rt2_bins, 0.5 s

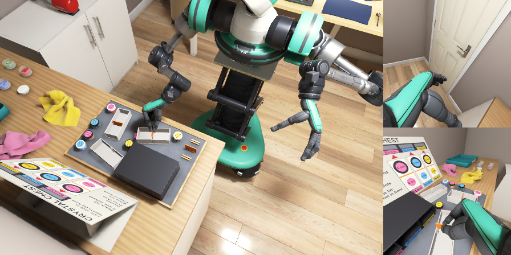R 540 -200 81, 54 20 -82, 29 -96 -4, 0, tips 15 38 125, 17 50 125, 6 44 64, -10 42 58, -22 41 52. L 499 280 294, 66 -37 -65, -36 -92 17, 96, tips 15 12 123, 21 -106 124, 4 -106 125, -13 -107 122, -28 -104 102. Base. Camera 960 190 976, -47 -24 -85, -45 89 0

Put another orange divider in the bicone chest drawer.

0 128 128 119 129 128 128 255 128 128 128 128 128 128 128 128 128 128 128 128 128 128 128 128 128 128 128 128 128 0 128 128 128 128 128 128 128 128 128 128 128 128 128 128 128 128 128 128
